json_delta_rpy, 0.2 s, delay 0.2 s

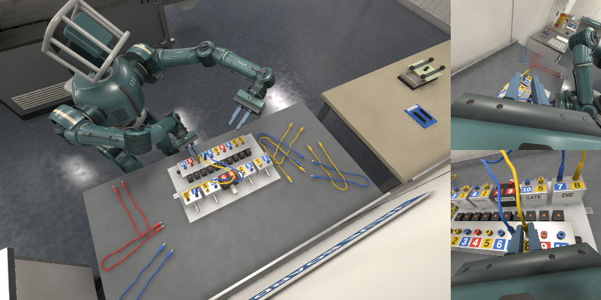R 443 15 963, 78 -27 -56, -33 -95 0, 11. L 601 80 1261, -10 -91 -40, -99 11 0, 23. Base. Camera 814 -380 1955, -24 44 -87, 87 50 1

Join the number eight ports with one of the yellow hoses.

{"right": {"position": {"x": 0.3, "y": 0.1, "z": -11.5}, "rotation": {"roll": 0.4, "pitch": 0.6, "yaw": -0.1}, "grip": 0.00}}
